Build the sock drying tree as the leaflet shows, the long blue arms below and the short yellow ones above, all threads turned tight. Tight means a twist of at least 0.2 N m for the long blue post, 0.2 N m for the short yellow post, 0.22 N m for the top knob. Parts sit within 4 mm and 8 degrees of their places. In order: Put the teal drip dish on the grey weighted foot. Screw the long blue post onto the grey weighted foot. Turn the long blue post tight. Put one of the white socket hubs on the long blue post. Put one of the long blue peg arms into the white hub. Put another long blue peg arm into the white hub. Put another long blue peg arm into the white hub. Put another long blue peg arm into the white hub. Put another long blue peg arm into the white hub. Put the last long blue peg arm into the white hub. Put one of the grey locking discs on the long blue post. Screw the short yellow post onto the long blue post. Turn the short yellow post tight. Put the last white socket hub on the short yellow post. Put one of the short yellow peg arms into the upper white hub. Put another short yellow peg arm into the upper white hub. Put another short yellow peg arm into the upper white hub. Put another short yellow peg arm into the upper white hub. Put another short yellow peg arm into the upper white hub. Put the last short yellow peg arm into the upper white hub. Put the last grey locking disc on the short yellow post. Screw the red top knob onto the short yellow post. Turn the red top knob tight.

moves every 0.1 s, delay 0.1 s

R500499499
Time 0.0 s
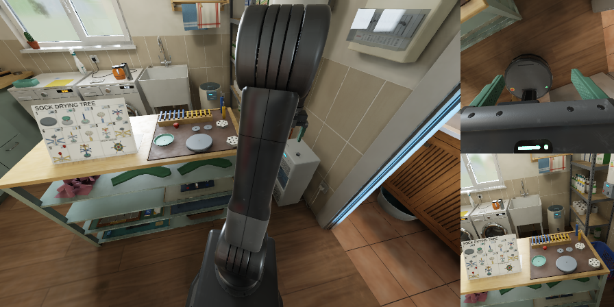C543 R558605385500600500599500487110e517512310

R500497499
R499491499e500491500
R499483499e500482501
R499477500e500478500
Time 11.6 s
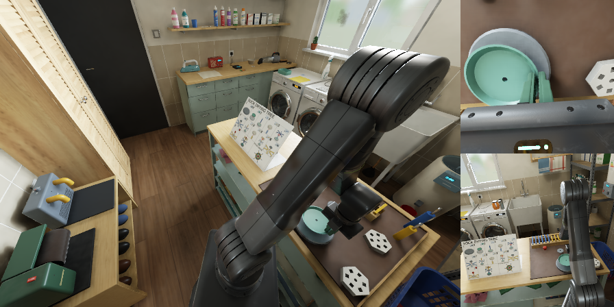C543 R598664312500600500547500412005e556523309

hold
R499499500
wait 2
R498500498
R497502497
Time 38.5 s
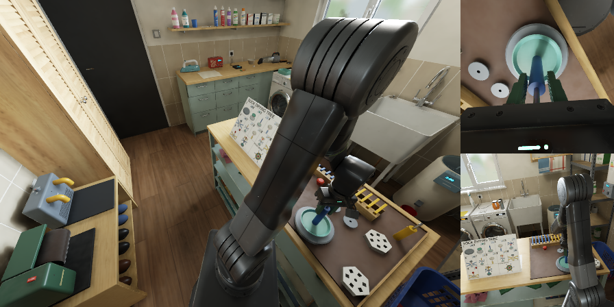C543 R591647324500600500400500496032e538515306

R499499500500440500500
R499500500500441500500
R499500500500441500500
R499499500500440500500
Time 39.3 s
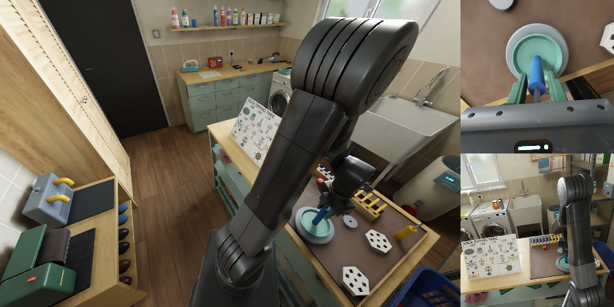C543 R591647324500600500527500404032e537514306

R499499500500441500500
R499499500500440500500
R499500500500440500500
R499500500500441500500
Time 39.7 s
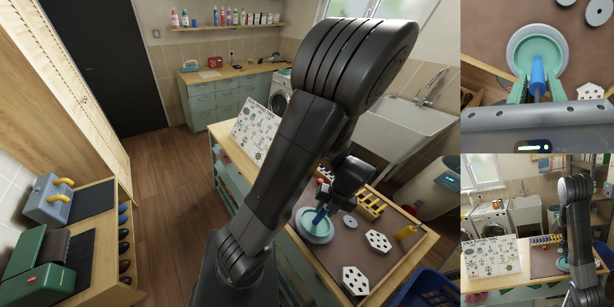C543 R591647324500600500592500461032e538514306

R500499500500441499500
R500499500500440499500
R499500500500440500500
R499500500500445500481
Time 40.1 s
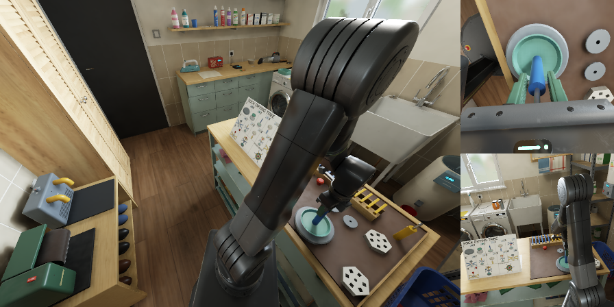C543 R591647324500600500588500548032e538515306

R499499500500466500500
R499499500500488500500
hold
R499500500
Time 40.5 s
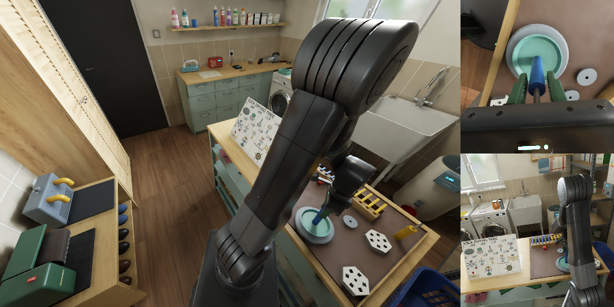C543 R591647324500600500551500586024e538515306

hold
R499500500500504499500
R499500500500525499500
R499500500500547499500
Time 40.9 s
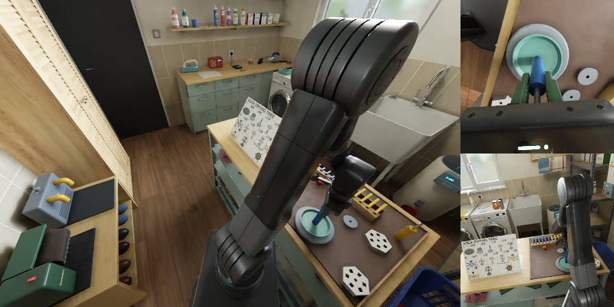C543 R591647324500600500557500582023e538515306

R499500500500557500500
R499500500500559500500
R499500500500560500500
R499500500500560500500
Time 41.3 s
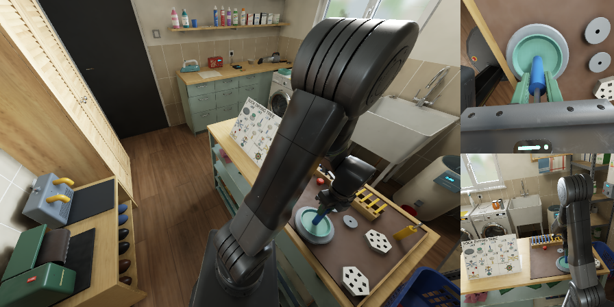C543 R591647324500600500599500511023e538515306

R499500500500559500500
R499500500500559500500
R499500500500560500500
R499500500500560500500
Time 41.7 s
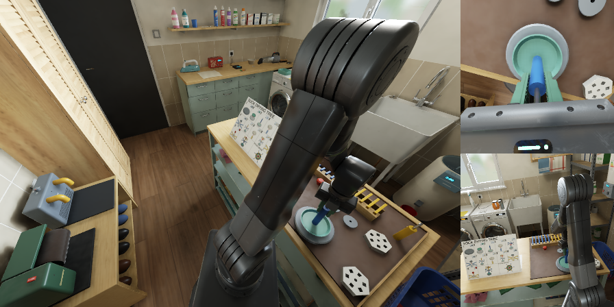C543 R591647324500600500570500429023e538515306

R499500500500559500500
R498500500500559500500
R498500500500560500500
R498500500500560501500
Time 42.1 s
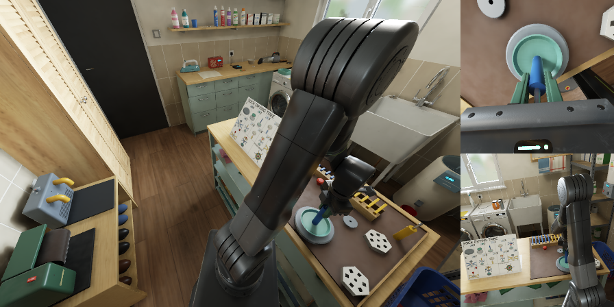C543 R591647324500600500488500401023e537515306

R498500500500559501500
R498500500500559500500
R499500500500560500500
R499500500500560500500
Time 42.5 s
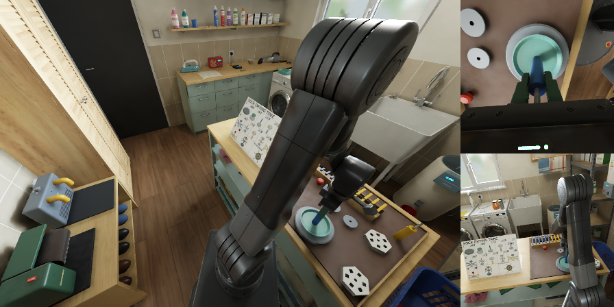C543 R591647324500600500415500448023e537515306

R499500500500559500500
R499500500500559500500
R499500500500560500500
R499500500500556500510
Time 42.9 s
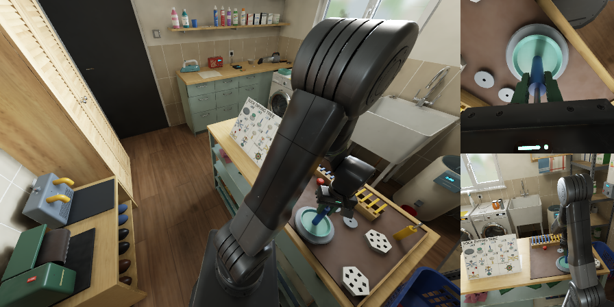C543 R591647324500600500406500534023e538515306

R499500500500534500509
R499500500500512500500
hold
hold
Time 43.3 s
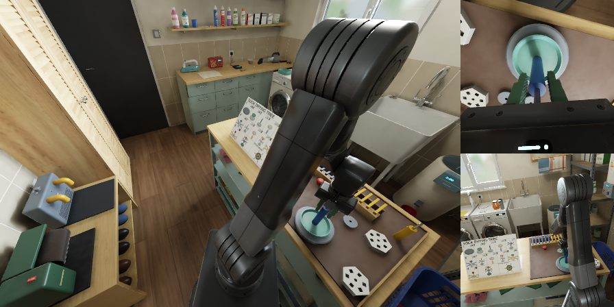C543 R591647324500600500429500570032e538515306

hold
R499499500500475500500
R499499500500450500500
R499500500500441500500
R499500500500441500500
